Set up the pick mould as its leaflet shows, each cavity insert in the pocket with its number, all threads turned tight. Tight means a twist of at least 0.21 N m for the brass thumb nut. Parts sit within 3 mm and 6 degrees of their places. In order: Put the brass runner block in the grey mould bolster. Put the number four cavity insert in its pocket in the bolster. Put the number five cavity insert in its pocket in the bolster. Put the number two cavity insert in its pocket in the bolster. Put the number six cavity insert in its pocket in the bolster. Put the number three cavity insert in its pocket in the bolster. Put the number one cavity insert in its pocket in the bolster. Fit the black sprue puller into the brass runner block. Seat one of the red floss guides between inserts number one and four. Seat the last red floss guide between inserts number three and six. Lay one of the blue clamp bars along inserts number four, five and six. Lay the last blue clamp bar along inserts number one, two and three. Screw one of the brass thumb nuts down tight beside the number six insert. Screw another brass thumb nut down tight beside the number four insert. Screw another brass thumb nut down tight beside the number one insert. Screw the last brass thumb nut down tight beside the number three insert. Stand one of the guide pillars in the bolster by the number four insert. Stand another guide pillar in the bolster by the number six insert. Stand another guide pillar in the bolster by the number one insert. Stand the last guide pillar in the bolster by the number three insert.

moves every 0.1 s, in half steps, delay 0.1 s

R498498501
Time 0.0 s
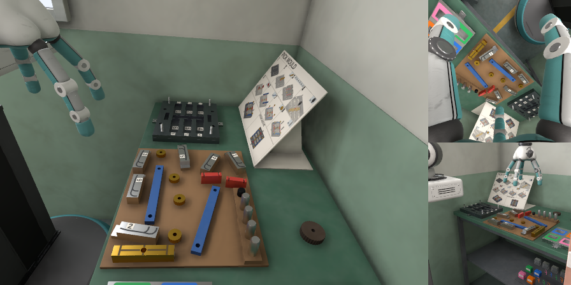C535 R441544330500600500509500600158t500410647i585472647m553573647r447573647l415472647e374426385

B504499500
B515498500
B527496500
B535495500
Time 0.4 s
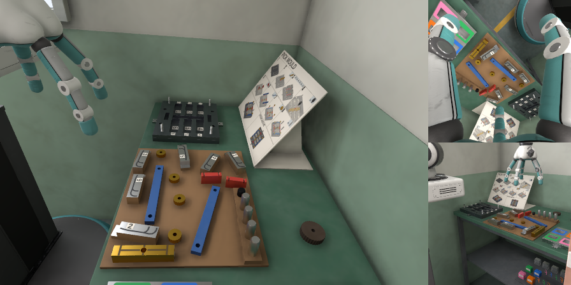C535 R443543330500600500509500600158t500410647i585472647m553573647r447573647l415472647e377426384

R508504497 B535495500
B528496500
B515498500
hold
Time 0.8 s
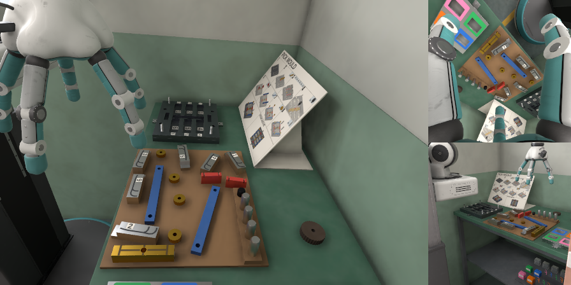C535 R459544326499600500509500600158t500410647i585472647m553573647r447573647l415472647e391426381

hold
hold
hold
hold
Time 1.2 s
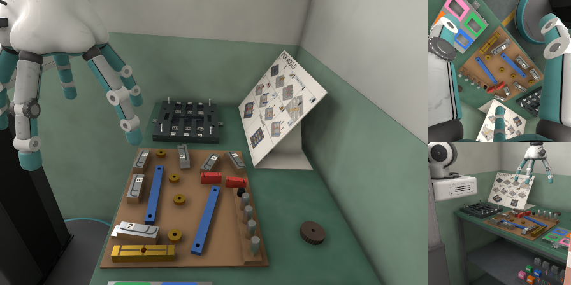C535 R457544327500600500509500600158t500410647i585472647m553573647r447573647l415472647e391426381

hold
hold
hold
R497500500
R497508500e500510500
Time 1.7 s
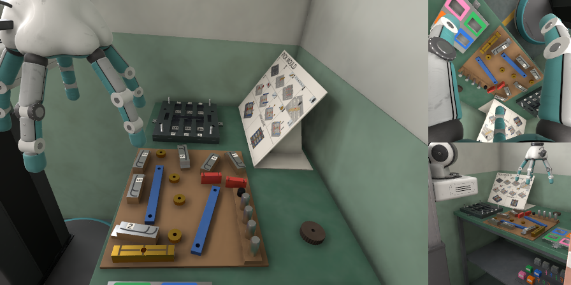C535 R458544326500600500509500600158t500410647i585472647m553573647r447573647l415472647e392426381

R498524501e500524500
R498538501e502538499
R500548500e503542498
R499550498e505544497
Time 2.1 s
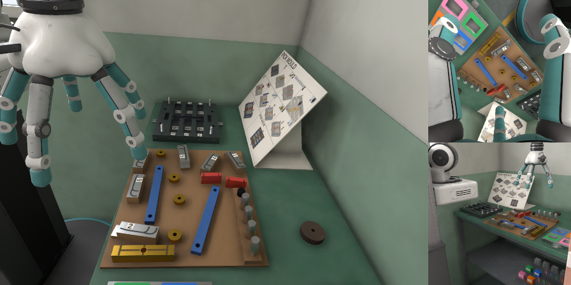C535 R458551326500600500509500600158t500410647i585472647m553573647r447573647l415472647e392431381

R499542498e502542499
R497538500e500540500
R498536501e498540501
R498538501e498540501
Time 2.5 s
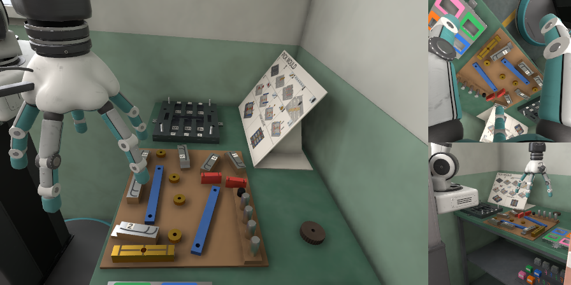C535 R458560326500600500509500600158t500410647i585472647m553573647r447573647l415472647e393440380

R500538500e500540500
R499534498e498540501
R497522500e493536505
hold
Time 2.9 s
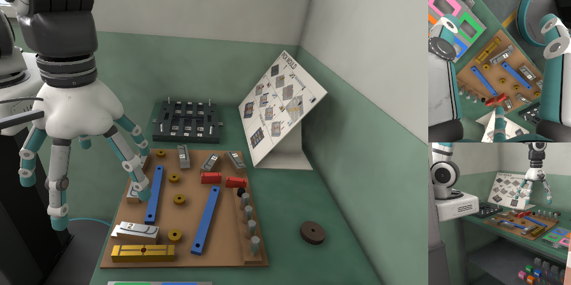C535 R458568326500600500509500600158t500410647i585472647m553573647r447573647l415472647e392449380

hold
hold
hold
hold
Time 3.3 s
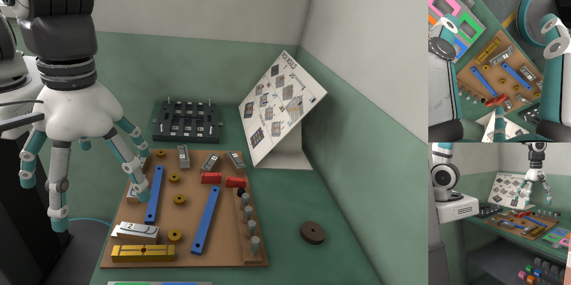C535 R458569326500600500509500600158t500410647i585472647m553573647r447573647l415472647e392451381

Ri501500500l499500500
Ri506498497l494498497
Ri514496493l486496493
Ri517494490l483494490
Ri520494487l480494487
hold
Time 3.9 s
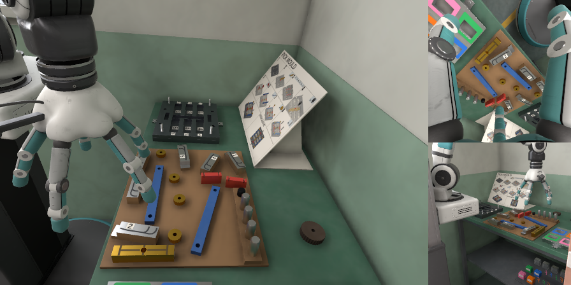C535 R458569326500600500509500600158t500410647i597468641m553573647r447573647l403468641e392451381

Ri510497492l490497492
hold
hold
R503502500t500502500m499498500r501498500
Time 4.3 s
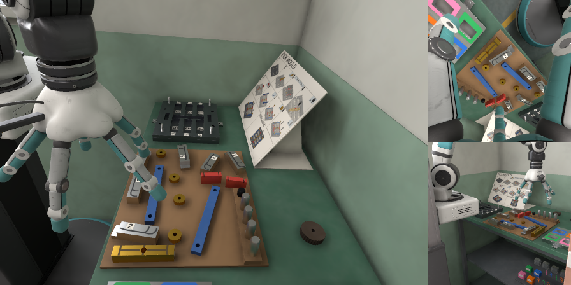C535 R458569326500600500509500600158t500410647i612464630m553573647r447573647l388464630e392451381

R510506500500498500500t500506500m497495500r503495500
R519518499500494500500t500509500m495493500r505493500
R529536499500492500500t500510500m494492500r506492500
R536556499500490500500t500510500m494492500r506492500
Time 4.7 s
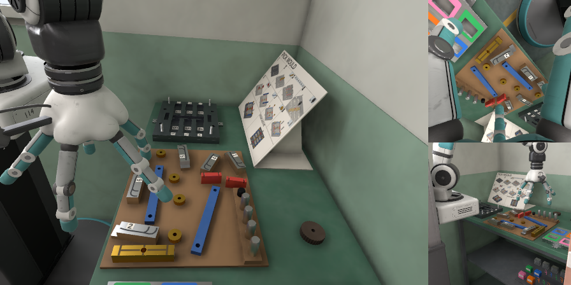C535 R460571326500600500507500600152t500416647i612464630m549568647r451568647l388464630e394452379

R542572500500488500500t500507500m494492500r506492500
R542584500499490498500t500505500m494491500r506491500
R539586500499490498500t500505500m493491500r506491500
R530578501500492497500t500506500m493491500r507491500
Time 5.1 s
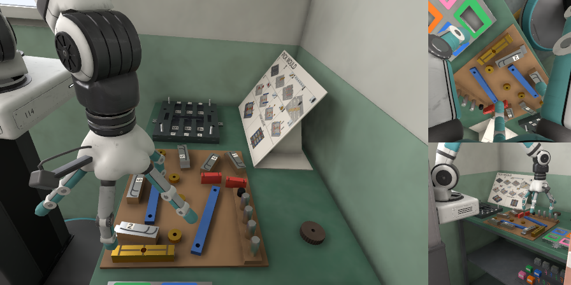C535 R469586326499600500500500600128t500427647i612464630m542558647r458558647l388464630e406457372

R520564501500494497500t500507500m493491500r507491500
R508542501t500508500m494491500r507491500
R501524502t500508500m494491500r507491500
R500508500t500508500m493491500r507491500
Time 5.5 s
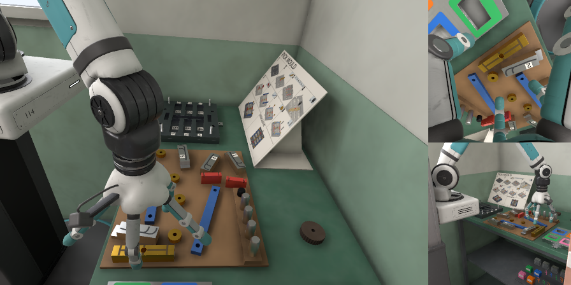C535 R474600327500600500495500600105t500435647i612464630m534547647r466547647l388464630e416464366

Rt500508500m493491500r507491500
Rt500508500m493490500r507490500
Rt500509500m493490500r507490500
Rt500510500m493490500r507490500
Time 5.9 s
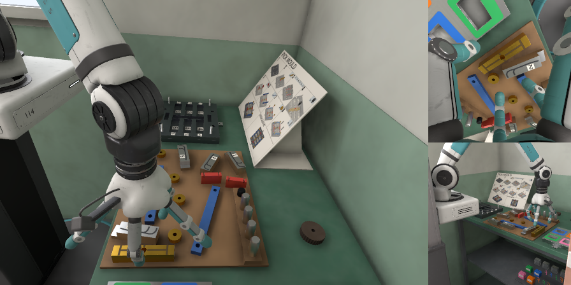C535 R474601326500600500495500600080t500445647i612464630m526536647r474536647l388464630e417464366

Rt500511500m493490500r507491500
R496498501t500511499m496495499r504495499
Rt500511499m496495499r504495499
Rt500511500r503496500
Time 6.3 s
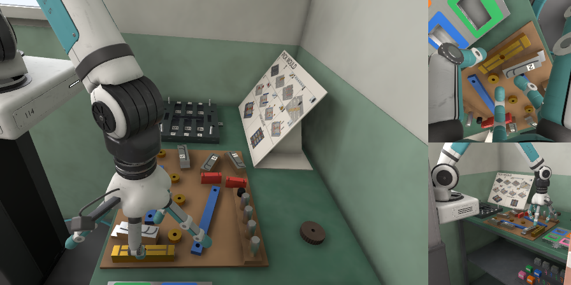C535 R474601327500600500495500600054t500458647i612464630m519525647r482526647l388464630e417464366

Rt500511500m498497500r502497500
Rt500502499m498497499r502497499
Rt500509496i498500502m494491496r506491496l502500502
R497500500t500502500i500500499m500500501r500499500l500500499
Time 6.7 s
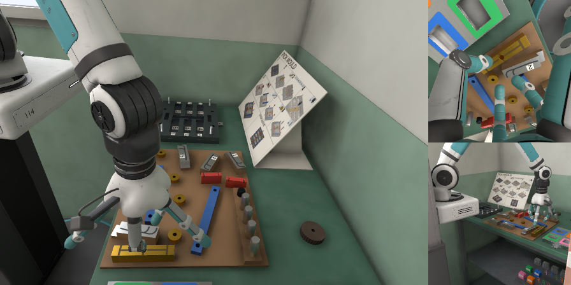C535 R474601327500600500495500600040t500470646i612464630m516522646r484522647l388464630e417464366

R497504500t500503499i500499500m499499499r501498499l500499500
R497516500t500508497i498501502m496495497r504495497l502501502
R497528500498500501500t500499501i501500499m502502501r498503501l499500499
R499538498t500499501m500501501r499501501
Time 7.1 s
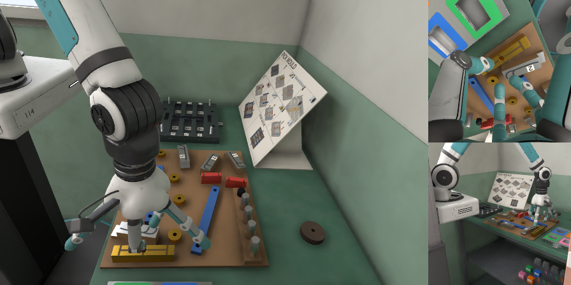C535 R474603326500600500495500600030t500475644i612463630m513518644r487517644l388463630e418465365

R498544501t500503499i498501502m499498499r501498499l502501502
R497544500t500499502i502499499m502503502r498503502l498499499
R497540500t500498502
R497532500m503504502r497505502
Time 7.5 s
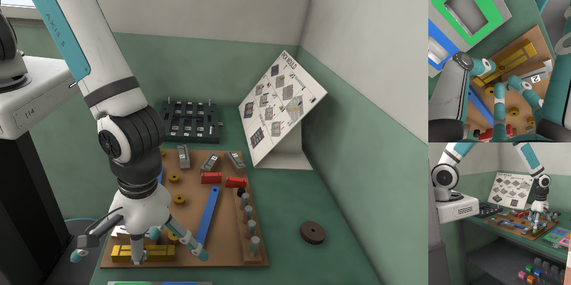C535 R474613326500600500495500600028t500477644i611464631m513518645r487517645l389464631e423469362

R498520501
R497510502
hold
R498500501m501502500r500502500
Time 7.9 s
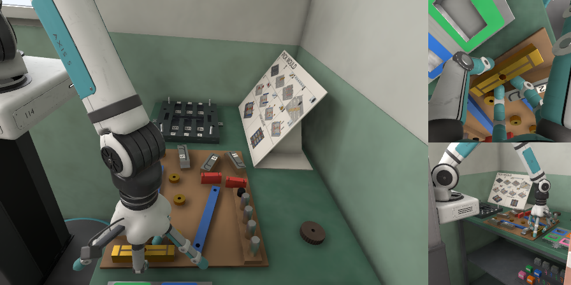C535 R474618326500600500495500600036t500473647i612464630m516520646r484521646l388464630e425472360

R498500501m501503501
hold
Rt500503500m498499501r502498500
Rt500507500m496495500r504494500
R498500501500500500500t500510500m494492500r506491500
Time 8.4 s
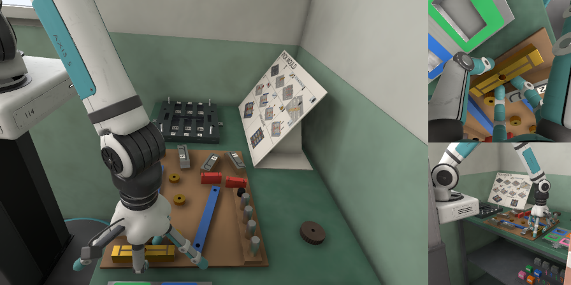C535 R474618326500600500495500600036t500475647i612464630m515520647r484522647l388464630e425472360

Rt500508500
Rt500505497i500501500m496496497r503496497l500501500
Rt500512491i497501502m493490492r507491493l502501502
Rt500520485i495502504m489484487r510485488l505502504
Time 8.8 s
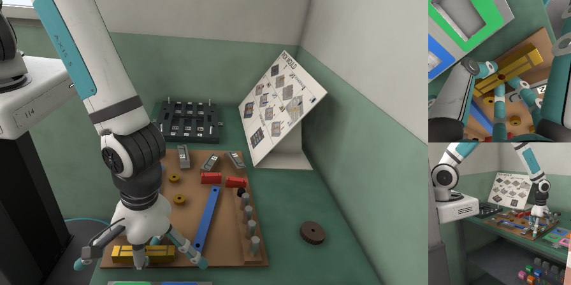C535 R474618326499600500495500600023t500481646i611464631m511516647r489516646l389464631e425472360

Rt500521486i494502505l507502505
Ri496501503m491484490r509485490l507502505
Ri497501502m492484490l504501503
Rr508485491
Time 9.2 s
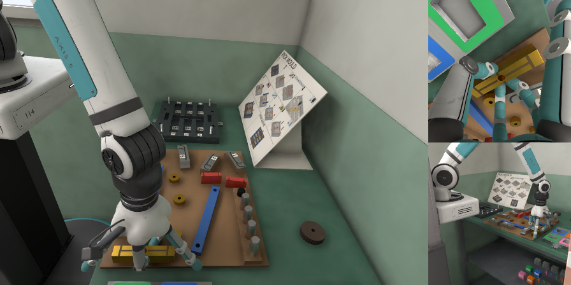C535 R474618326499600500495500600019t500483645i601467639m509515645r490515644l400468640e425472360

Rr507485491l499499499
hold
Ri503499498m493483490
hold
R498492501
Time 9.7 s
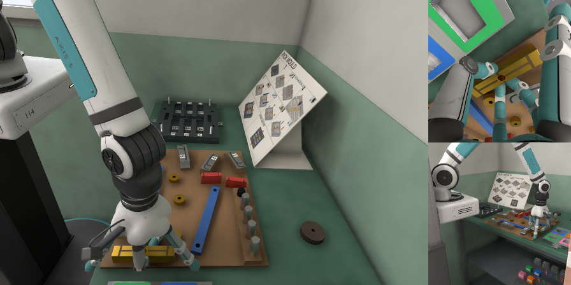C535 R474618326500600500495500600019t500483645i597469642m509515645r490515645l403468642e425472360

hold
hold
Rt500521487m494483490r506484491l497499498
hold
